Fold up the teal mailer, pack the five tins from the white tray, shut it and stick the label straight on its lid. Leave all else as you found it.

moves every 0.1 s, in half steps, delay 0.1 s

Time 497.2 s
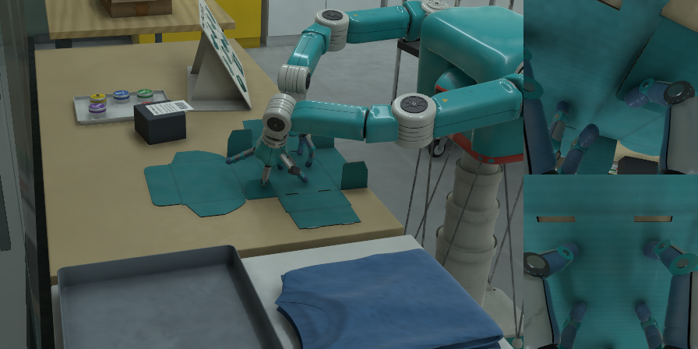C527 R522705676500600501587500450086t500450623i550500623m500549623r450500623e549637742 L506702649488590542482540410040t500527611i595500610m500473611r405500609e583650612

L514418445492488493500
L528428431489484489500
Ri498500502 L548462420489484489500
L567496411491486490500e552510405
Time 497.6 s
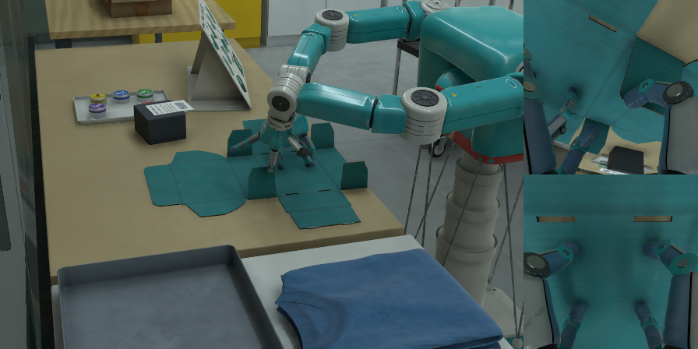C527 R522705676500600501587500450086t500450623i550500623m500549623r450500623e549637742 L510687638489592537491536407039t500526611i595500610m500473611r405500609e585642601

L575514405491486490500
L577518406491488490500
L579520407491490490500
L578524411491490490500
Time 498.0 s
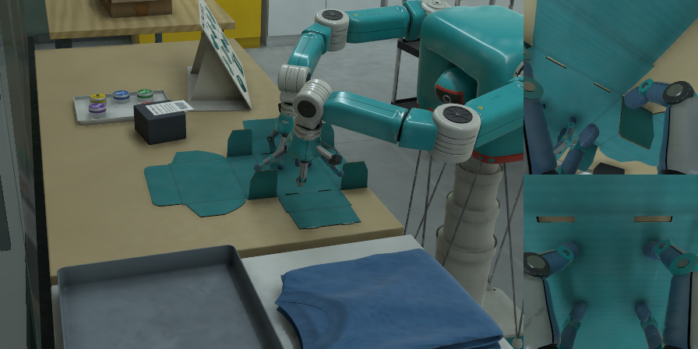C527 R522705676500600501587500450086t500450623i550500623m500549623r450500623e549637742 L526689619492595529503529404039t500526611i595500610m500473611r405500609e598644581

Rr500500501 L571530417491490490500
L554542438494492493500
L525560469497496497500
L505566493
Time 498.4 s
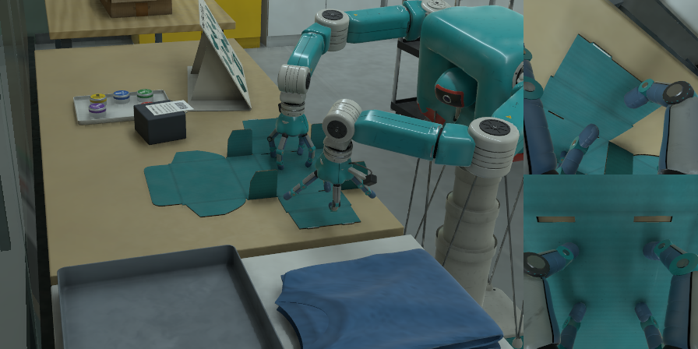C527 R522705676500600501587500450086t500450623i550500623m500549623r450500623e549637742 L542696602496597523512523403039t500526611i595500610m500473611r405500609e612645568

Ri497500502m500498500 L497550503499500497500
Rr501500500 L496528505
L494512509
Rm500499501 L494504515
